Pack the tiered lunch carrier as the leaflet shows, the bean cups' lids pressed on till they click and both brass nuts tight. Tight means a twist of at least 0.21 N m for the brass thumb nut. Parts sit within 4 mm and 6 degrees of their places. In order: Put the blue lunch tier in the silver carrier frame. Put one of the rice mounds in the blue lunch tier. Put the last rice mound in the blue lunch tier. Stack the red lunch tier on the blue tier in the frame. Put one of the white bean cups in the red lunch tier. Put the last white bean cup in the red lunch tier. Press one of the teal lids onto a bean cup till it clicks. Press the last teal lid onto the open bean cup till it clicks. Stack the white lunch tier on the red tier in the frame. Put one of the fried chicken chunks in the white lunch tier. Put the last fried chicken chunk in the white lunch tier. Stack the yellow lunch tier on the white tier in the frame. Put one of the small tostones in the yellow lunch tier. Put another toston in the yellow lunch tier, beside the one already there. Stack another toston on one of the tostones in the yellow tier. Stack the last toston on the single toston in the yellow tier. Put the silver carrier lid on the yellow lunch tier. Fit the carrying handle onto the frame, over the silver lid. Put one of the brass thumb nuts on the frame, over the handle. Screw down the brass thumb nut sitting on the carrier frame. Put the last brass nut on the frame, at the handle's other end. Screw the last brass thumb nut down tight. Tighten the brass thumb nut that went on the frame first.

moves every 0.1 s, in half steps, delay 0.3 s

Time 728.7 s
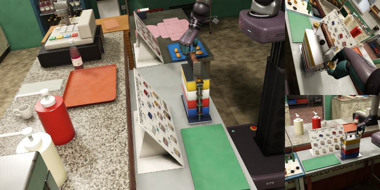C534 R543653551500600500429500429015t515526624i515567626m507544570r490541562l478540556e590521555

Rt492508500i508492500
Rt501510500i500490499
Rt509514499i493486497
Rt511514498i492485495
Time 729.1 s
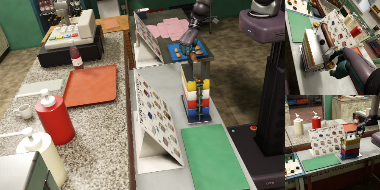C534 R543653551500600500429500429012t502528624i528565626m507544570r490541562l478540556e590521555

Rt512509499i493489496
Rt513509498
R501500501t513510498i493489495
Rt513511497
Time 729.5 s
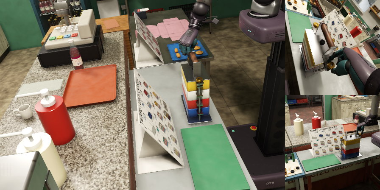C534 R543653551500600500429500429002t502534625i529559626m507544570r490541562l478540556e590521555

Rt514512496i494488494
Ri494487495
Rt513515495
Ri496485495
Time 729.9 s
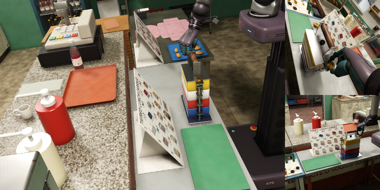C534 R543653550500600500430500429006t505531625i525561626m507544570r490541562l478540556e590521555

Rt510517495
Rt504499500i498502500
Rt502496500i499504500
Rt500496500i501504500
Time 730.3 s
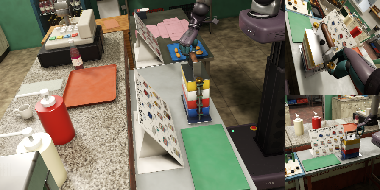C534 R543653550500600500430500429011t512529625i517564626m507544570r490541562l478540556e590521555

Rt494498500i505502500
Rt488502500i511498500
Rt485506500i514494500
Rt489508499i511492499
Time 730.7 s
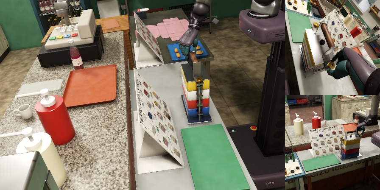C534 R543653551500600500429500429016t515525625i515568626m507544570r490541562l478540556e590521555

Rt498509499i503491499
Rt507512499i496488498
Rt511514498i492486496
Rt513510499i493489496
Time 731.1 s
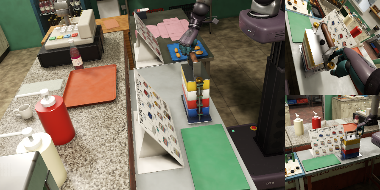C534 R543653551500600500429500429009t500530625i530563626m507544570r490541562l478540556e590521555

hold
Rt513510498i494489495
Rt514511497i494489495
Ri493488495
